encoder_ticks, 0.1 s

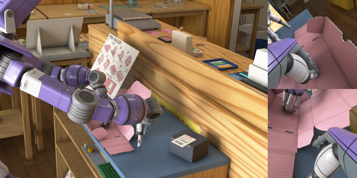R joints 86 46 -66 57 109 -69 -66, 562 -277 836, -12 5 -99, 41 91 -1, 96, tips 15 -12 123, 21 101 126, 4 107 125, -13 107 122. L joints 72 17 -58 82 71 -68 -40, 481 -53 816, -2 -1 -100, -5 100 -1, 0, tips 15 -44 123, 21 -49 125, 7 -48 124, -13 -51 121. Torso joints 432. Base. Camera -124 -1613 1670, 41 83 -37, 90 -43 3
3022,2572,1296,2692,3290,1269,1301,96,15,-12,123,21,101,126,4,107,125,-13,107,122,2871,2245,1384,2985,2854,1277,1596,0,15,-44,123,21,-49,125,7,-48,124,-13,-51,121,432,0,0,2048

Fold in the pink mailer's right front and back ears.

3008,2618,1269,2785,3308,1283,1287,96,15,-12,123,22,106,124,4,107,125,-12,107,122,2865,2243,1380,2972,2853,1281,1588,0,21,-78,102,19,-28,113,5,-39,119,-13,-51,121,432,0,0,2048
